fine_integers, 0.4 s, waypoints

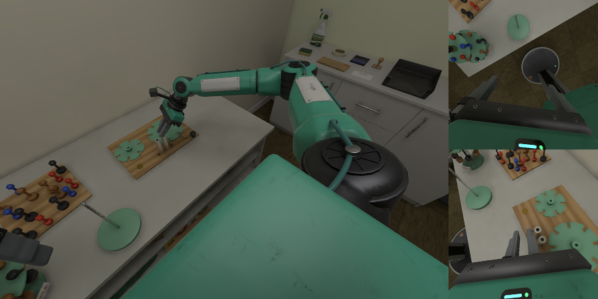R 648 -247 163, 17 62 -77, 97 -26 1, 16. L 336 122 430, 0 0 -100, -61 -79 0, 110. Base. Camera 109 -55 687, 44 -45 -78, -71 -70 0
64848,-24687,16311,-20783,-15959,-7627,1607,33628,12222,43016,29704,-10132,24,11000,0,0,0

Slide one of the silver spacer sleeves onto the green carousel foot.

66859,-30266,12326,-22607,-13963,-8262,4550,33613,12191,43021,29707,-10134,22,11000,-2,-9,1
